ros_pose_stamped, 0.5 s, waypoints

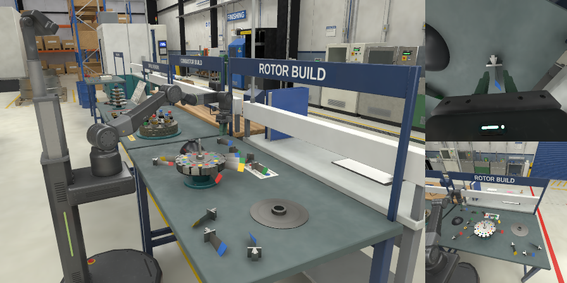R 780 158 66, -12 -6 -99, 89 44 -13, 30. Base. Camera -52 -1519 593, 39 87 -29, 91 -42 -3
pose: {position: {x: 0.7804, y: 0.1578, z: 0.0660}, orientation: {x: -0.524, y: -0.849, z: 0.056, w: 0.035}}
gripper: {position: 0.0303}
base: {forward: 0.0000, left: 0.0000, turn_left: 0.000}

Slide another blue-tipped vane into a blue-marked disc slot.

pose: {position: {x: 0.7757, y: 0.1525, z: 0.0225}, orientation: {x: -0.524, y: -0.849, z: 0.056, w: 0.036}}
base: {forward: 0.0000, left: -0.0001, turn_left: 0.000}
